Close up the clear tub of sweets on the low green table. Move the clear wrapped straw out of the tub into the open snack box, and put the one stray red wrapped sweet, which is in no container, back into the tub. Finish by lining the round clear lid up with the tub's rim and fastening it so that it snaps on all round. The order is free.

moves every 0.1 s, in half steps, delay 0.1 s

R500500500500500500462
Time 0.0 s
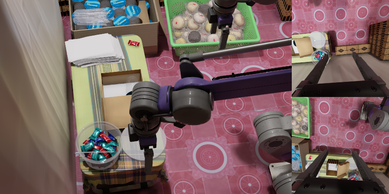C555 R560775493500600500516500401080e623641465 L504771393500600500516500401080e600671381

R495506507500502502500
R484514514500504502500
R468526530499506504500
R450542547499510508500
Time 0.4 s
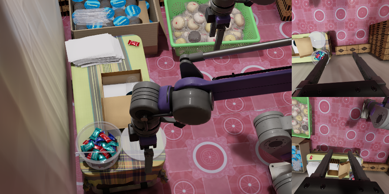C555 R558777495499600500514500401043e621642466 L504771393500600500516500401080e600671381

R439554558500514512500
R433556563500516514500
R432556567500516512500
R432558567500514512500
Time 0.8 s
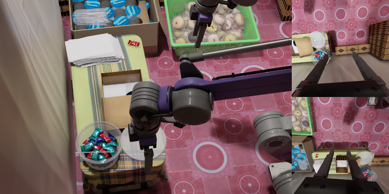C555 R542790510489599500502500400042e604654477 L504771393500600500516500401080e600671381

R432558565500514514500
R432558565502514514500
R432558567502516512500
R430556565502516512500
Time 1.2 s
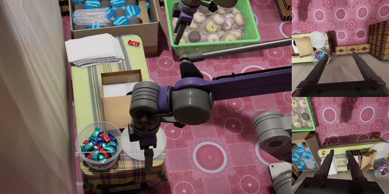C555 R529801523481598501492500400042e595665484 L504771393500600500516500401080e600671381

R432556567502514514500
R432556567504514514500
R434558565504514514500
R435558563504514512500
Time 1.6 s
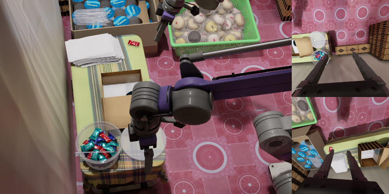C555 R514814537472596505481500402042e587681493 L504771393500600500516500401080e600671381

R441560558501512510500
R446562549501510508500
R453562540503506506500
R460560533502504504500
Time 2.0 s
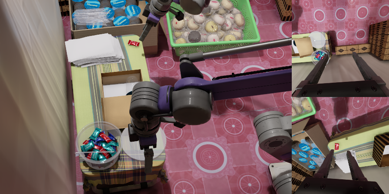C555 R502827549467594509473499404042e582699500 L504771393500600500516500401080e600671381

R471550522
R482534514
R489518507
hold
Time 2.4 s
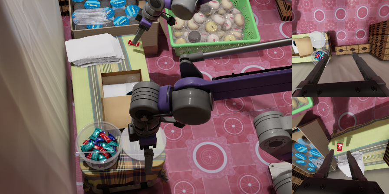C555 R496837554466593510472500404042e581714503 L504771393500600500516500401080e600671381

hold
R500502500
R498508500
R494514503
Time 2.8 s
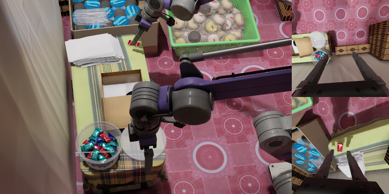C555 R496838554466593510472500404042e581716503 L504771393500600500516500401080e600671381

R493526505
R491536505
R490532503
R494520503
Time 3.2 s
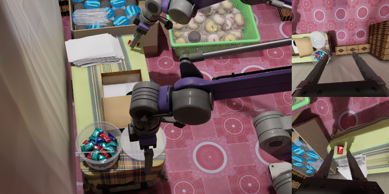C555 R494844555466593510472500404042e581723504 L504771393500600500516500401080e600671381

R498508502
hold
R500500500
R500500500500500500492
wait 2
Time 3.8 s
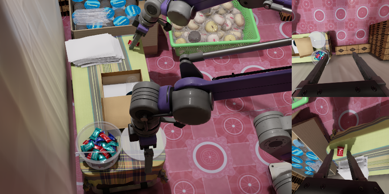C555 R493846555466593510472500404042e582726504 L504771393500600500516500401080e600671381

R500500500500500500492
R500500500500500500492
R500500500500500500492
R500500500500500500492
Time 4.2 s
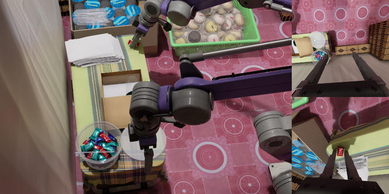C555 R493846555466593510472500404026e582726504 L504771393500600500516500401080e600671381

R500500500500500500492
hold
hold
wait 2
R499486494
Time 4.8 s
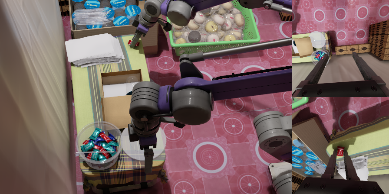C555 R493846555466593510472500404021e582726504 L504771393500600500516500401080e600671381

R498468486
R499440476
R498418466
R494412454
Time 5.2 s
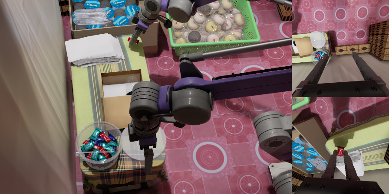C555 R493833550466593510472500404021e580712501 L504771393500600500516500401080e600671381

R491420447
R486434435
R480450424500502500500
R474470411
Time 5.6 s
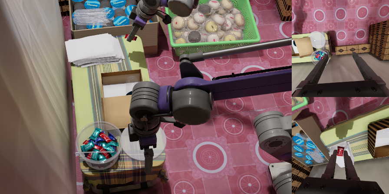C555 R490819536466593510471500404021e580697493 L504771393500600500516500401080e600671381

R469486401500502500500
R466494395500502500500
R466496393500502500500
R466494393500502500500
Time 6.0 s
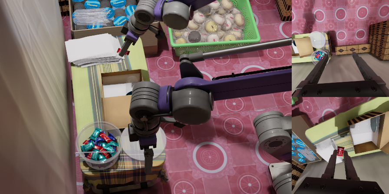C555 R484817517466593511470500405021e578694484 L504771393500600500516500401080e600671381

R464494394500502500500
R464496394498504502500
R466496393
R466496393500502500500
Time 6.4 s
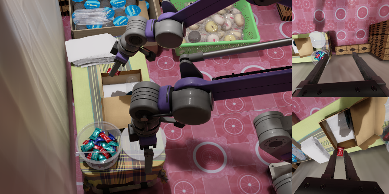C555 R476815493466593511468500405021e576694474 L504771393500600500516500401080e600671381

R466496393500502500500
R466496393500502500500
R466496395500502500500
R466496395500502500500
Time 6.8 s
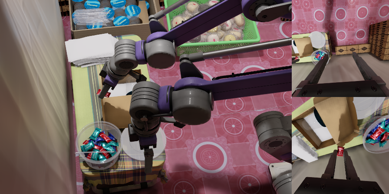C555 R469815470467593512466500406021e574698463 L504771393500600500516500401080e600671381

R467498399500502502500
R470504409500502502500
R476512422
R482520440498502500500
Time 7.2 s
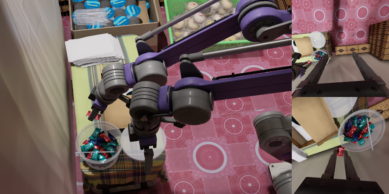C555 R462815447466593513465500406021e573709452 L504771393500600500516500401080e600671381

R488524453
R492522471
R496516484
hold
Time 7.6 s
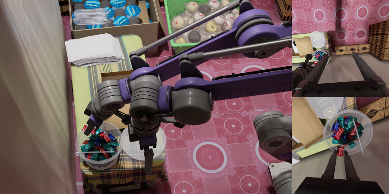C555 R460819441467593513464500407021e573716449 L504771392500600500516500401080e600671381

hold
R500500500
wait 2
R500504500
R500512500
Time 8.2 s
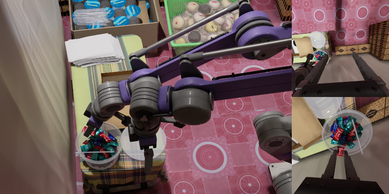C555 R460820440466593512464499407021e573717449 L504771393500600500516500401080e600671381

R500520500
R500526500
R500522500
R500516500502500500514
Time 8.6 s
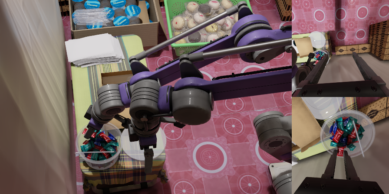C555 R460824440466593512464499407021e573722449 L504771393500600500516500401080e600671381

R500508500502500500508
R500502500500500500500
hold
hold
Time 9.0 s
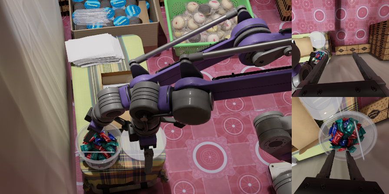C555 R460826440466593513464500407031e573723449 L504771393500600500516500401080e600671381

hold
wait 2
R502490500
R504478498500498500500
R505470491501494504500
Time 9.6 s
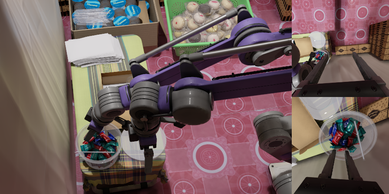C555 R460825440466593513464500407029e573722449 L504771393500600500516500401080e600671381

R506472485503488508492
R505482479504480512500
R505492473504474516493
R506496469504472518500
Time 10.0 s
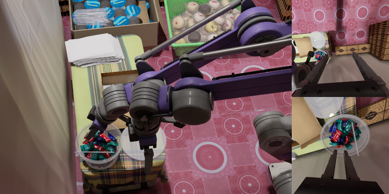C555 R461820437460591511473500404021e573712448 L504771393500600500516500401080e600671381

R506498469504470518500
R506500469502470518500
R506500469500470518500
R508498469498472518500
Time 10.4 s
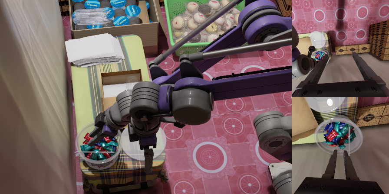C555 R462819430447585503495500400020e575705446 L504771393500600500516500401080e600671381

R506498471498476516500
R505498479500482512500
R502498488499488508500
R501500494
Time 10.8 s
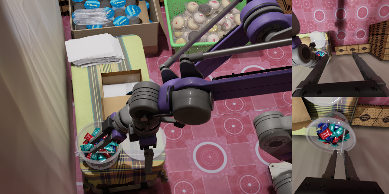C555 R464819424437577492513500401020e575703446 L504771393500600500516500401080e600671381

R500500498500498500500
hold
hold
R498506500
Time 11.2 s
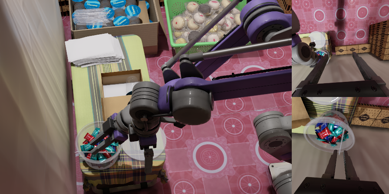C555 R464819424436577490515500401020e575703446 L504771393500600500516500401080e600671381

R496514499500502500500
R492522499500504500500
R490526497500506500500
R492524499500506500500
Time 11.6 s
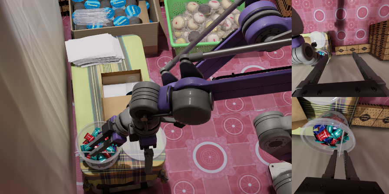C555 R463822423436577491513500401020e575706446 L504771393500600500516500401080e600671381

R494516499
R496508501500502500500
hold
R500504500
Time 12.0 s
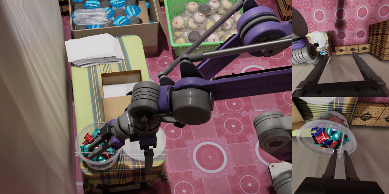C555 R461825423436576493511500401020e574710445 L504771393500600500516500401080e600671381

R500504500500500500494
hold
hold
R500500502502500498495
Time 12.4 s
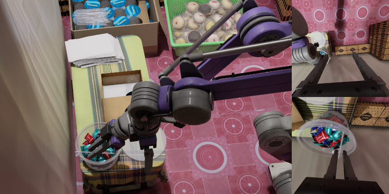C555 R461825423436576493511500401014e574710445 L504771393500600500516500401080e600671381

hold
R500500500500500500497
hold
R500500500500500500497
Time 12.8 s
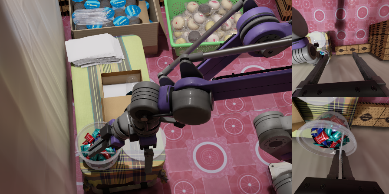C555 R461825423436577493511500401007e574710445 L504771393500600500516500401080e600671381

hold
hold
hold
hold
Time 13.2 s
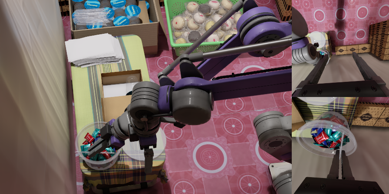C555 R461825423436577493511500401006e574710445 L504771393500600500516500401080e600671381

R502490502500500498500
R504478503499500496500
R508462513501498492500
R513454523502494488500
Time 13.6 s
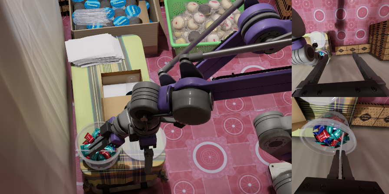C555 R462822424438578493511500401006e574708446 L504771393500600500516500401080e600671381

R517460540502490484500
R522470558503484479500
R524484580505480475500
R526496591507476473500
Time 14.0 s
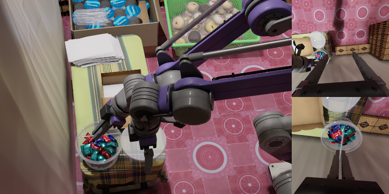C555 R466814434450586490520500402006e576697451 L504771393500600500516500401080e600671381

R527502597507474473500
R527504599509472475500
R527504601511472474500
R527504603511474474500
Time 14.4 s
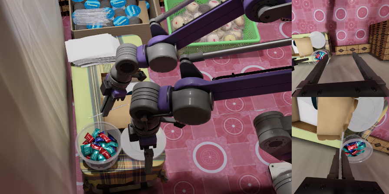C555 R472814456470595487540500408006e575696461 L504771393500600500516500401080e600671381

R527506599511476476500
R524508594512476480500
R521514584512480484500
R518522576510484487500
